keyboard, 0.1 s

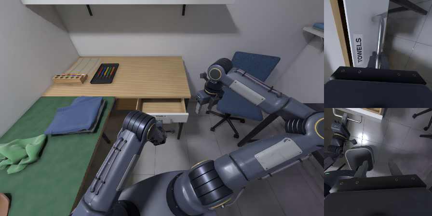R 212 459 392, 0 100 0, 94 0 33, 60. L -19 753 507, 0 53 85, 0 85 -53, 12. Base. Head -20 49. Camera 1462, 0 75 66, 100 0 0

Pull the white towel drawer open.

L> d1 w6 x12 B -6 3 0.0
